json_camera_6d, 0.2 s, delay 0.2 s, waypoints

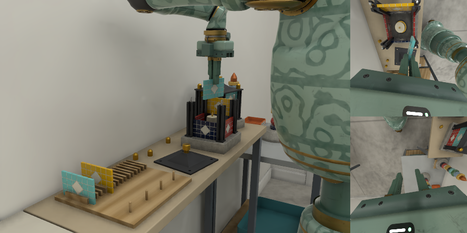R 500 -287 1149, -1 97 26, -94 -9 32, 34. L 122 -113 1023, 0 97 24, 70 17 -69, 5. Base. Camera 379, 0 -97 -25
{"right": {"position": [0.500, -0.287, 1.149], "rotation": [-0.335, 0.242, -0.911, -0.942, -0.094, 0.322], "gripper": 0.034}, "left": {"position": [0.122, -0.113, 1.023], "rotation": [0.712, -0.169, 0.681, 0.702, 0.166, -0.692], "gripper": 0.005}, "base": [0.000, 0.000, 0.000]}

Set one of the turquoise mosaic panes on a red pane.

{"right": {"position": [0.500, -0.287, 1.150], "rotation": [-0.335, 0.236, -0.912, -0.942, -0.089, 0.323], "gripper": 0.034}, "left": {"position": [0.171, -0.131, 1.059], "rotation": [0.524, -0.210, 0.825, 0.852, 0.125, -0.509], "gripper": 0.000}, "base": [0.000, 0.000, -0.001]}
